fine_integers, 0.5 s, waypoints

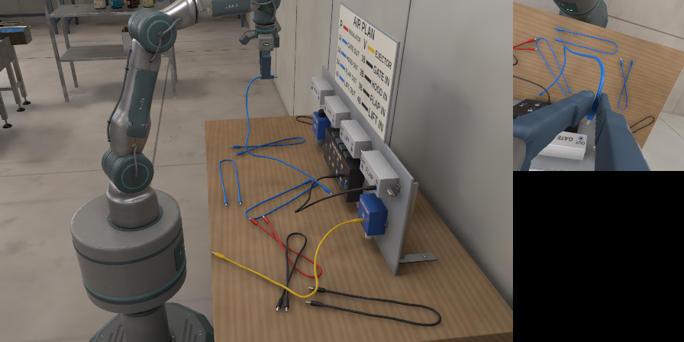R 453 292 1156, 0 4 -100, -5 100 4, 9. Base. Camera 414 -1222 1663, 0 87 -50, 100 -1 -1
45282,29190,115564,-776,31343,647,857,0,0,0

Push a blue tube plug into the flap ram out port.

44883,39508,119244,-6851,30641,78,557,2,7,4
